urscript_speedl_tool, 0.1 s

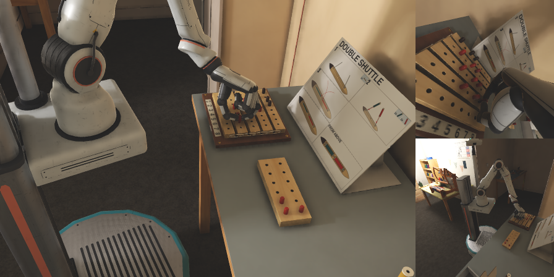R 121 789 995, 7 90 -43, 100 -7 1, 0, tips 25 52 154, 26 79 156, 9 64 89, -15 61 79, -31 59 73. Camera 834, 1 66 76, 100 -2 0

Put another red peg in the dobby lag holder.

speedl(in_tool([0.000, 0.000, 0.000, 0.00, 0.00, 0.00]), a=5)
rq_move(255)
set_thumb([0.000, 0.000, 0.000])
set_index([0.000, 0.000, 0.000])
set_middle([0.000, 0.000, 0.000])
set_ring([0.000, 0.000, 0.000])
set_little([0.000, 0.000, 0.000])
